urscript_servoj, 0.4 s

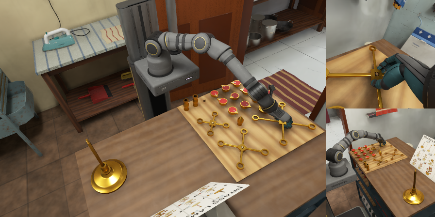R joints -37 72 -28 52 70 28 -22, 641 320 30, -7 37 -92, 98 19 0, 28, tips 12 18 104, 18 59 105, 3 57 105. Torso joints 591. Base. Camera 1013 -363 830, -66 24 -71, 44 89 -12
servoj([-0.6404, 1.2640, -0.4837, 0.9115, 1.2257, 0.4805, -0.3815])
rq_move(166)
set_thumb([0.012, 0.018, 0.104])
set_index([0.018, 0.059, 0.105])
set_middle([0.003, 0.057, 0.105])
set_torso([0.591])
set_base([0.000, 0.000, 0.0000])

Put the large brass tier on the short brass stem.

servoj([-0.6748, 1.1755, -0.5347, 0.9930, 1.2280, 0.5119, -0.3623])
rq_move(214)
set_thumb([0.014, 0.036, 0.099])
set_index([0.017, 0.046, 0.102])
set_middle([0.004, 0.054, 0.104])
set_base([0.000, 0.000, 0.0001])
